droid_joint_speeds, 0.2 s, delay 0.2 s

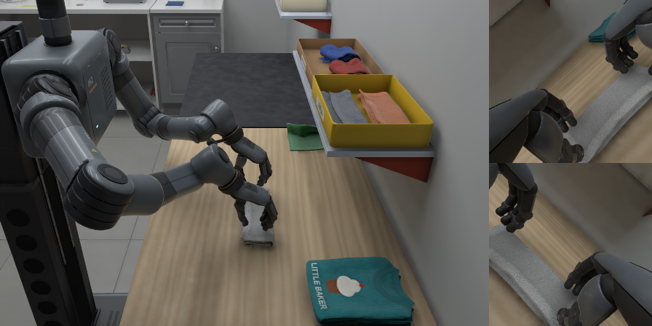R joints 53 69 -85 125 21 -57 85, 518 -141 57, 1 0 -100, 99 12 1, 30, tips 17 24 123, 26 70 124, 6 70 124, -15 71 121. L joints 17 18 -42 114 2 -84 41, 515 30 67, -2 0 -100, -98 19 2, 30, tips 17 -24 123, 26 -70 125, 6 -71 124, -15 -71 121. Torso joints 682. Base. Camera 477 -1061 782, 1 86 -51, 100 -1 0

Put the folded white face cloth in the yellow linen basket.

[0.33, -0.17, -0.17, -0.33, 0.49, 0.08, -0.21, 0.75, 0.003, -0.002, 0.003, -0.001, -0.009, 0.003, 0.000, -0.005, -0.001, 0.000, 0.000, 0.000, 0.22, -0.08, 0.07, -0.39, 0.21, 0.03, -0.08, 0.70, 0.001, 0.032, 0.003, 0.000, -0.016, 0.000, 0.000, 0.000, 0.000, 0.000, 0.000, 0.000, -0.004, 0.000, 0.000, 0.00]
